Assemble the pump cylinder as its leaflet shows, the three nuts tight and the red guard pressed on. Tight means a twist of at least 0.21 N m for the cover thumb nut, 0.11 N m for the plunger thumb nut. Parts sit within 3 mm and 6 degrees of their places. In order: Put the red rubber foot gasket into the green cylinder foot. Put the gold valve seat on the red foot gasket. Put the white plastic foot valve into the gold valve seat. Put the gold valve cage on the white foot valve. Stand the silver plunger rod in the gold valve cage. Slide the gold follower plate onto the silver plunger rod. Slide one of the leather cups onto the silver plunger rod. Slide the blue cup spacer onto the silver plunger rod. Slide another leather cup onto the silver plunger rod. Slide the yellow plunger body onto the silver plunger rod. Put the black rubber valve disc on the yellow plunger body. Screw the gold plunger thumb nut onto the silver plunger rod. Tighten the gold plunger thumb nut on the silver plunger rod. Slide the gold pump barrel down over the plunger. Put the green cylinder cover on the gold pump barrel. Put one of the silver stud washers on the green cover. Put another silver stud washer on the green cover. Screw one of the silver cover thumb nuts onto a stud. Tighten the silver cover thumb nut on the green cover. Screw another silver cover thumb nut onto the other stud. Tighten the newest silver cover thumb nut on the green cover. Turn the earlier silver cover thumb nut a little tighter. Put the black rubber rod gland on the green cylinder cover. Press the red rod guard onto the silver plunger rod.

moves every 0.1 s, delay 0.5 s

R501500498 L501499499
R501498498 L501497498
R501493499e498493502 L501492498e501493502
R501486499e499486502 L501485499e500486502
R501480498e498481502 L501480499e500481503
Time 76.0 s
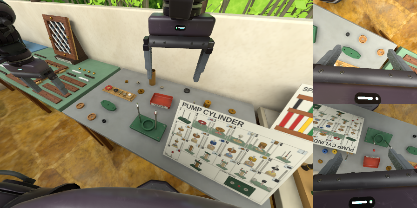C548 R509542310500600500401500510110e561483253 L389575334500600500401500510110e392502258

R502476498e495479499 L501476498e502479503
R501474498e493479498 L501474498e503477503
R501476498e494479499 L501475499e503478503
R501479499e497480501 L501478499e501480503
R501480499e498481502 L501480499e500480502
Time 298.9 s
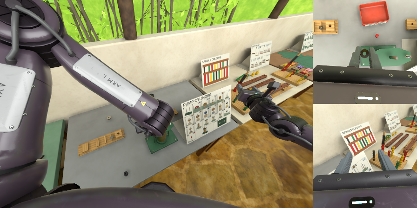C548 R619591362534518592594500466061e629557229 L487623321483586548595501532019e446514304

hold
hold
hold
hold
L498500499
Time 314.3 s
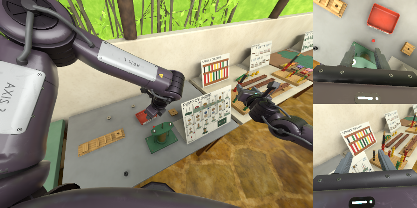C548 R618591362534518592594500466061e629557229 L488620337472594521560500580045e446515304

L461525517500480495500e471529504
L461528516500480495500e474529502
L462529516501481495500e475532500
L463529516501482495500e477535499
L462529515501482495500e481532498
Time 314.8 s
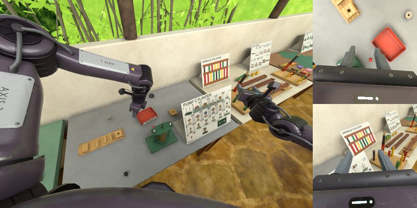C548 R619591362534518592594500466061e629557228 L465630348477597505522500597045e428524307

L462529516502483495500e487528498
L462528517502483496500e489531498
L462526518502483496500
L461524519502484496500
L462522520503485496500
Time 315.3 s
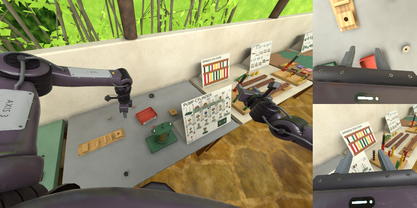C548 R619591362534518592594500466061e629557228 L444646357486599497484500599045e413541308

L466519519503487497500
L471514516502489498500
L479509512502492499500
L487506507502495499500
L493502502
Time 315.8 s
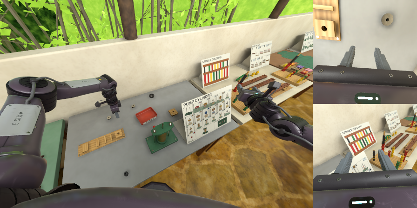C548 R619590362534518592594500466061e629557228 L422662368495600497453501588045e407556306

hold
L500499498
hold
hold
hold
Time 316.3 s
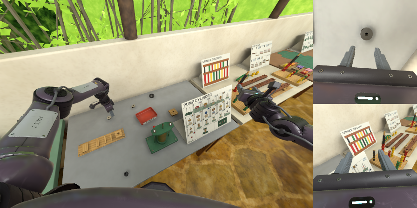C548 R619590362534518592594500466061e629557228 L408669376500600500437500578045e413566308

hold
L501499497500499500500
hold
L500499497500500500500
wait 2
L496501496
L492504492
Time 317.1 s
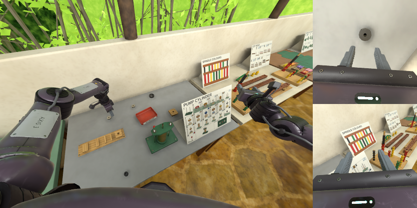C548 R619590362534518592594500466061e629557228 L408670376500600500437500577045e413566308

L489507488
L487509487
L490512489
L494513493
L498511497
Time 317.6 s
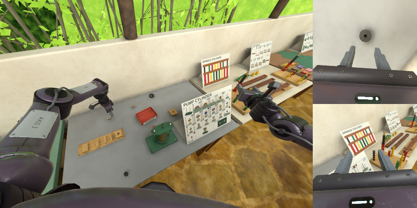C548 R619590362534518592594500466061e629557228 L407670376500600500437500577045e412566308

L500509498
L500504499
hold
L500499497
hold
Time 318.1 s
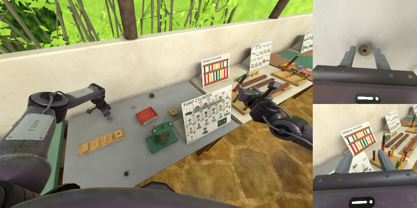C548 R619590362534518592594500466061e629557228 L402677371500600500437500577045e408568305

hold
L500499499500500500475
hold
hold
hold
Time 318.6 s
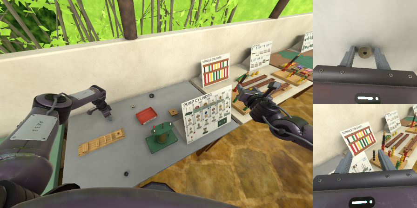C548 R619590362534518592594500466061e629557228 L402679371500600500437500577045e410571306

hold
hold
hold
hold
L500498498
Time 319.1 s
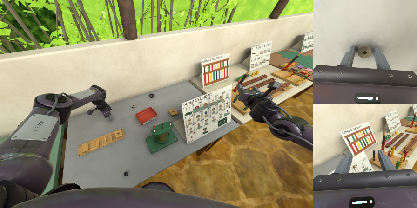C548 R619590362534518592594500466061e629557228 L402679371500600500437500577044e410571306

L500493498
L501488497
L507486495500499500500
L515485492500498500500
L525482488500497500500e489483496
L533478485500497499500
L539475482500496500500
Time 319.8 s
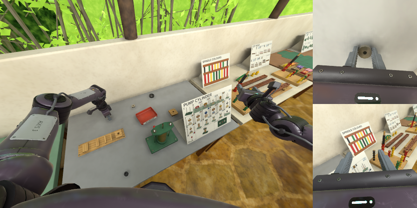C548 R619590362534518592594500466061e629557228 L402678371500600500437500577031e409570305

L542475481500496500500
L542475481499496499500
L541475481499496499500
L541475480500496500500e503489503
L541475479500496500500e505489504
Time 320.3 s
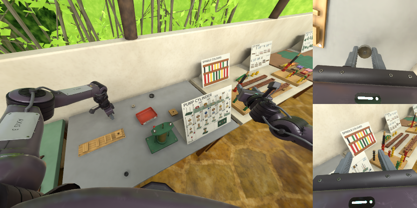C548 R619591362534518592594500466061e629557228 L413669367500600500434500575031e401561302

L541476479500496500500e507491506
L541476479499496500500e511489508
L541475479499496499500e515482509
L540476477499495499500e518477509
L540476476500495500500e520477509
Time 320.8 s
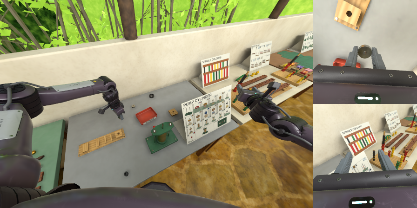C548 R619591362534518592594500466061e629557228 L436655357500600501428499569031e398555300

L540475477500496500500e523478509
L540476477499496500500e526478509
L540477477499496500500e528479508
L541479478500496499500e530482507
L541480480500496499500e534482506
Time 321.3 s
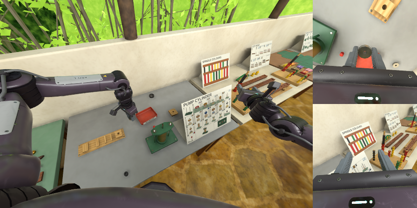C548 R619590362534518592594500466061e629557228 L459641345500600500422500563031e403546304

L537482483500497500500e532484505
L532485486500497500500e528491504
L523489490e520496503
L514493493500498499500e513499502
L506496496500499499500
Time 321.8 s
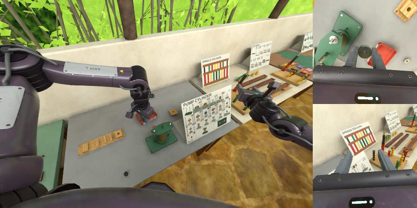C548 R619591362534518592594500466061e629557228 L483629333500600500417500556031e417534308

hold
hold
hold
hold
hold
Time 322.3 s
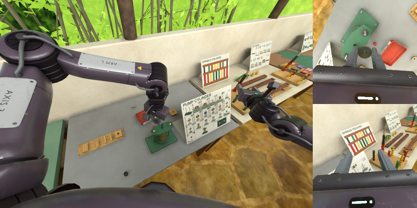C548 R618591362534518592594500466061e628557229 L498622327500600500414500552031e429529310

L498500500
hold
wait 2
L496502495
L493506490
L491509486
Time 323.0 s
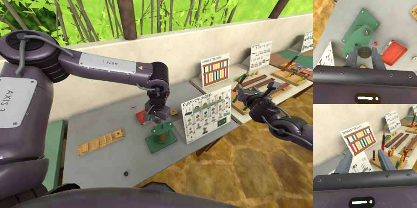C548 R619591362534518592594500466061e629557229 L499622327500600500415500552031e430529310

L490511486
L492511489
L495509493
L497508496
L499508499
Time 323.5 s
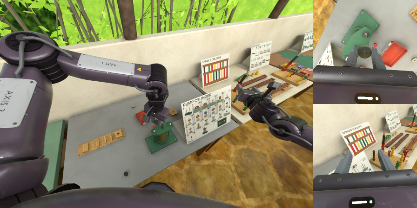C548 R619591362534518592594500466061e629557229 L497623325500600500415500552031e428530310

L499508499
L499507499
L499507499
L498506499
L498503499
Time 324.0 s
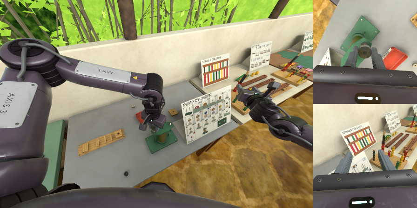C548 R619591362534518592594500466061e629557229 L495629320500600500415500552031e426533310

hold
hold
hold
L498499499500524500500e506493499
L498499499500549500500
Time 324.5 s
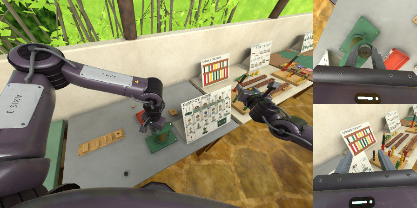C548 R619591362534518592594500466061e629557229 L495634320500600500415500552031e427535311

L498499498500556500500e508486497
L498499498500557500500
L498499498500557500500
L498499498501557500500e510486496
L498499498501557500500
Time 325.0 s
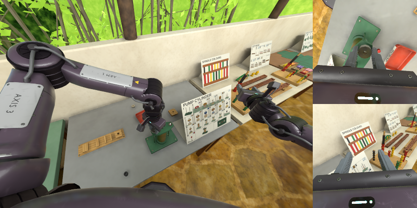C548 R619591362534518592594500466061e629557229 L495634320500600500431500572031e427534311

L498499498501557500500
L498499498501557500500e512486495
L498499498501557500500
L498499498501557500500e513486494
L498499498501557500500e508493497
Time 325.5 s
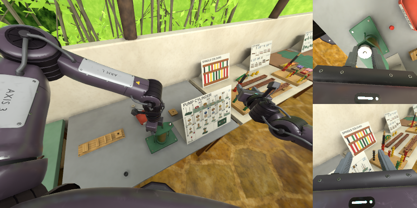C548 R618591362534518592594500466061e629557228 L495634320500600500532500595031e430527309

L498499498501557500500
L498499498500557500500e503500500
L498499498500557500500e502502501
L498499498500557500500e501502501
L498499498500557500500e502502501
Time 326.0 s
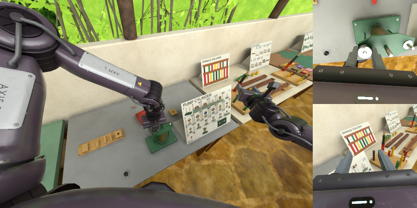C548 R618591362534518592594500466061e629557228 L495634320500600500599500514031e435519306

L498499498500557500500e502501500
L498499498500557500500e501502501
L498499498500557500500e502499500
L498499498500557500500e502502501
L498499498500557500500e501502501
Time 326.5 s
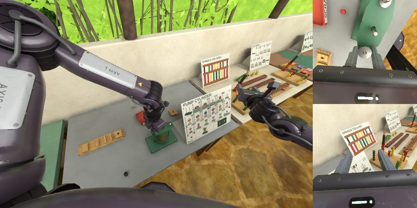C548 R618591362534518592594500466061e629557228 L495634320500600500558500418031e436518305

L498499498500557500500e502501501
L498500498500553500514
L498500498500532500509
L498500498500511500500
hold
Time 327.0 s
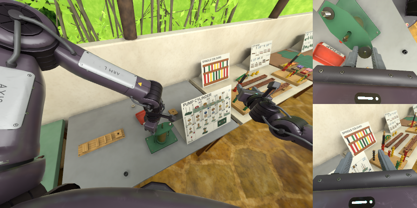C548 R618591362534518592594500466061e629557228 L495634320500600500453500412031e436518305

hold
hold
hold
hold
L499499499500475500500
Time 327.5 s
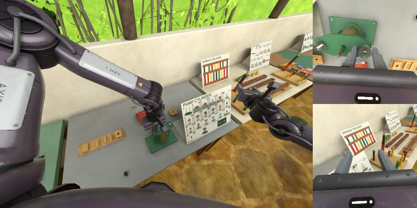C548 R618591362534518592594500466061e629557229 L494634320500600500410500456042e437517305

L499499499500451500500
L499499500500444500500
L499500499501444500500
L499500499501444500500
L499499499500444500500e494513505
L499499499500444499500
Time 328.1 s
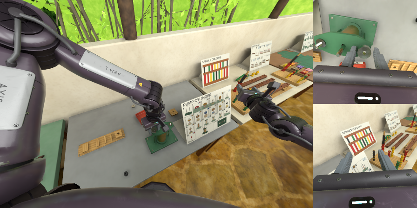C548 R619591362534518592594500466061e629557229 L494634320500600500419500442040e436518306

L499500499500443500500
L498500499500444500500
L499499499500444500500e497512503
L499499499500444500500
L499499499500444500500
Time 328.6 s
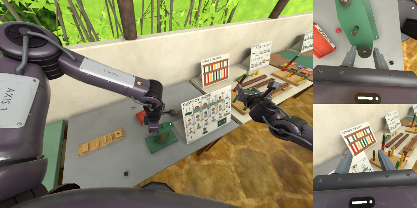C548 R619591362534518592594500466061e629557229 L495634320500600500513500401040e431526309

L499500499500443500500e498512503
L499500499500443500500e500507502
L499499499500444500500e502501501
L499499499500444500500
L499500499500444500500e502500500
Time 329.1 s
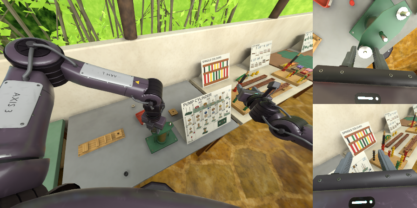C548 R619591362534518592594500466061e629557229 L495634320500600500594500466040e428533311

L498500499500444500500e503499500
L499499499500444500500e502499500
L499499499500443500500e502498500
L499499499500443500500
L499499499500444500500e502501501
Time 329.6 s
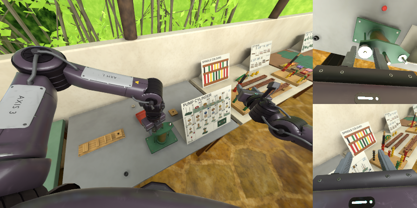C548 R619591362534518592594500466061e629557229 L495634320500600500574500568040e426538312

L498500499500444500500e502499500
L499500499500447500480
L499500499500468500500
L499499499500490500500
hold
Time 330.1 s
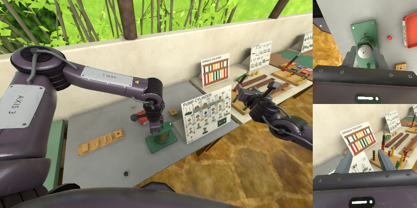C548 R619591362534518592594500466061e629557229 L495634320500600500474500597040e426537312

hold
hold
L498499499500504499500
L498500499500524500500e503492499
L498500499500545500500
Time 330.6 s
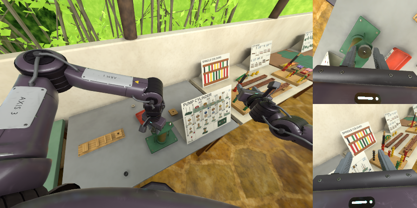C548 R619590362534518592594500466061e629557228 L495634320500600500417500555034e426539312

L499500499500555500500
L499500499500557500500e507487498
L499500499500556500500
L499500498501556500500
L499500498500557500500e507487497
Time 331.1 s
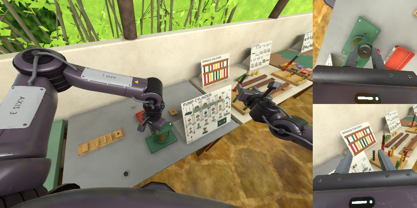C548 R619590362534518592594500466061e629557229 L495634320500600500427500568031e426537312

L499500498500557500500
L499500498501556500500e509485496
L498500498500556500500
L498500498500557500500
L498500498500557500500e510487495
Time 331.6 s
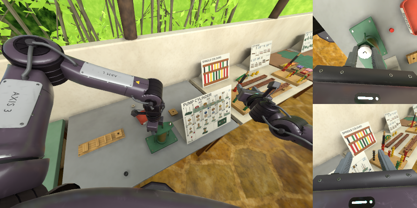C548 R619590362534518592594500466061e629557229 L495634320500600500524500597031e429531310

L498500498500556500500
L498500498500556500500
L498500498500557500500e505496499
L498500498500557500500
L498500498500556500500e502500500
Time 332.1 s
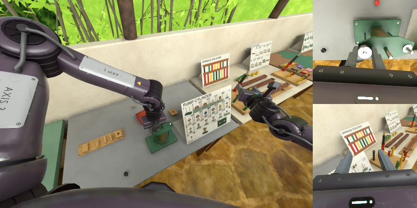C548 R619591362534518592594500466061e629557228 L495634320500600500597500523031e433523308

L498500498500556500500e499504502
L498500498500556500500e501501501
L498500498500557500500e501502502
L498500498500557500500e501501501
L498500498500556500500e501502501
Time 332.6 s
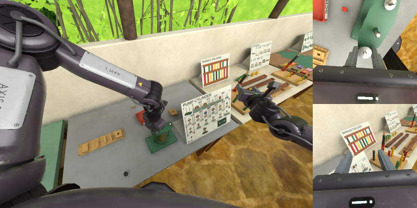C548 R618591362534518592594500466061e629557229 L495634320500600500565500424031e437518305

L498500498500556500500
L498500498500552500515
L498500498500532500509
L498500499500511500500
hold
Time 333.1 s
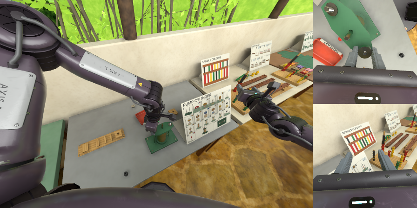C548 R618591362534518592594500466061e629557228 L495634320500600500462500407031e436518306

hold
L499499499
hold
hold
hold
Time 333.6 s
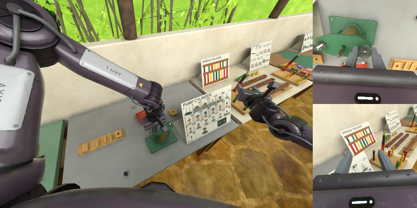C548 R618591362534518592594500466061e629557229 L495634320500600500410500456031e438515304

hold
L499500499500476500500
L499500499500452500500
L499500499500444499500
L499499499500444500500
L498499499500444500500
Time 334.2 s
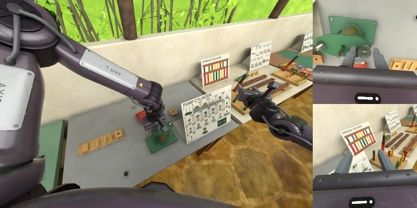C548 R619591362534518592594500466061e629557229 L495634320500600500411500455040e438515304

L499499499500444500500e494513505
L499500499500443500500
L499500499500443500500
L499500499500444500500
L499499499500444500500e497513504
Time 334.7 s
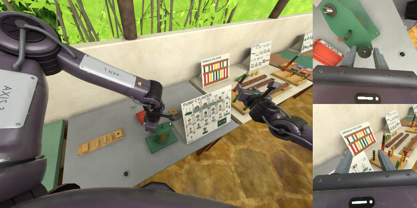C548 R619591362534518592594500466061e629557229 L495634320500600500480500402040e434522307

L499499499500444500500
L499500499501444500500
L499500498500444500500e498513503
L499499499500444500500
L499499499500443500500e499509502
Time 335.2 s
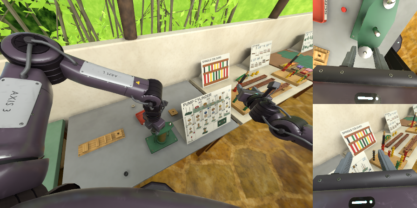C548 R619591362534518592594500466061e629557229 L495634320500600499578500438040e429530310

L498500499500443500500e502499500
L499500499500444500500
L499499499500444500500e503499500
L499500499500444500500e502497500
L499499499500444500500e503498500
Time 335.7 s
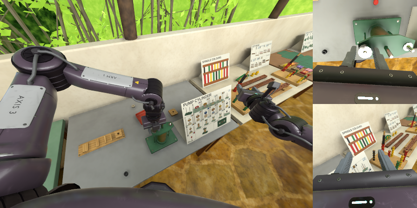C548 R619591362534518592594500466061e629557229 L495634320500600500592500540040e427537312

L499499499500443500500e501501501
L499499499500443500500e499504501
L499500499500444499500e501500500
L498500499500448499480
L499499499500468500500e501502501
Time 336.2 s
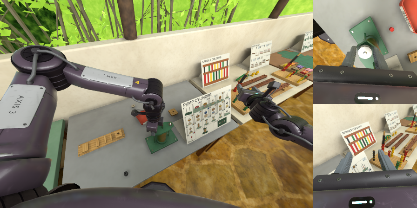C548 R619590362534518592594500466061e629557229 L495634320500600500507500600040e427537312

L499500499500489500500
hold
hold
hold
L498499499500504500500
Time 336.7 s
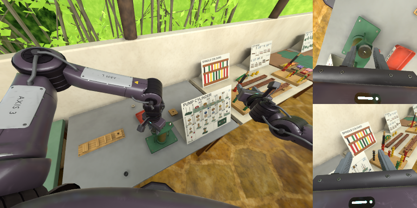C548 R619591362534518592594500466061e629557229 L495634320500600500419500558040e426538312

L498499499500524500500
L498499499500546500500e505489498
L498499499500555500500
L498500498500556500500
L498500498500556500500e508488498
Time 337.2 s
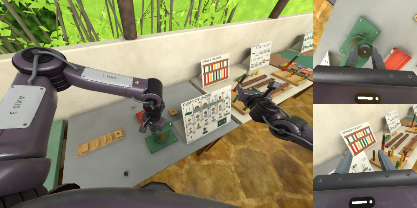C548 R619591362534518592594500466061e629557229 L495634320500600500417500556031e426537312

L498500498500557500500
L498500498500557500500
L498500498501557500500e510486496
L498500498501556500500
L498500498501556500500
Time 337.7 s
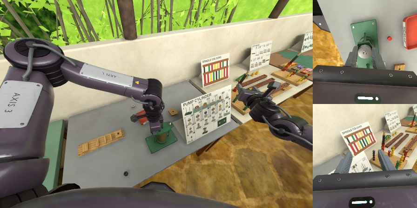C548 R619590362534518592594500466061e629557229 L495634320500600500492500600031e428533311

L498500498501557500500e512486495
L498500498501557500500
L498500498501556500500
L498500498500556500500e506496498
L498500498500557500500e502500500
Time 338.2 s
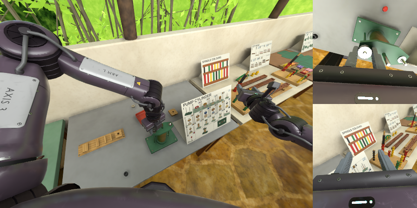C548 R618591362534518592594500466061e629557229 L494635320500600500585500553031e431525309

L498500498500557500500e503501501
L498500498500556500500e503500500
L498500498500556500500e503500500
L498500498500557500500e501502501
L498500498500557500500e503501501
